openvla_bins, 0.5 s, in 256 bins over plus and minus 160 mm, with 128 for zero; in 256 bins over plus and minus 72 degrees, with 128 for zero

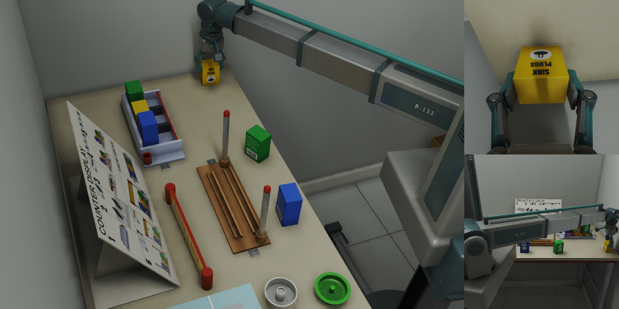R -73 -285 1749, -8 61 79, -96 18 -23, 57. Base. Camera 1963, 4 -70 -71

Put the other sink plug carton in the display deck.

126 120 115 128 126 125 147 128 128 128
